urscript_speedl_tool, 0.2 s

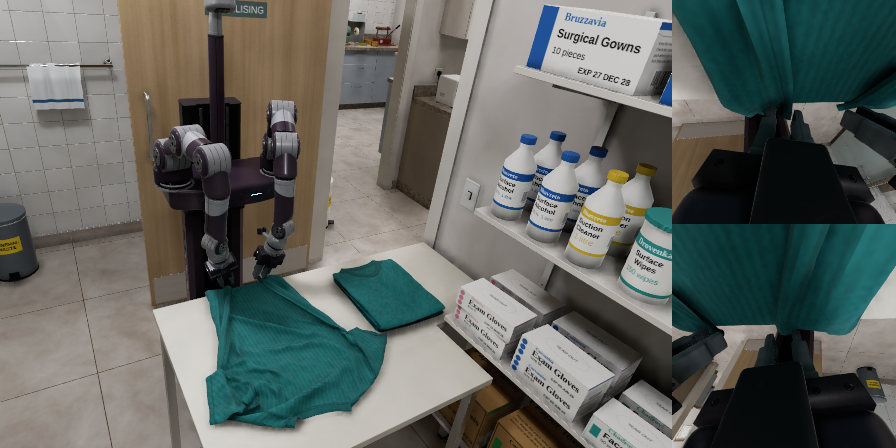R -279 987 1302, 8 93 36, -84 26 -48, 23. L -172 988 1363, -34 94 9, -84 -26 -48, 24. Base. Camera 1815, 5 48 87, 99 -10 0

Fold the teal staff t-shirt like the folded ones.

speedl(in_tool([-0.010, -0.009, -0.064, -0.05, 0.02, 0.01]), a=5) # right
rq_move(191) # right
speedl(in_tool([-0.004, 0.011, -0.065, 0.03, 0.05, 0.01]), a=5) # left
rq_move(191) # left
set_base([0.000, 0.000, 0.00])
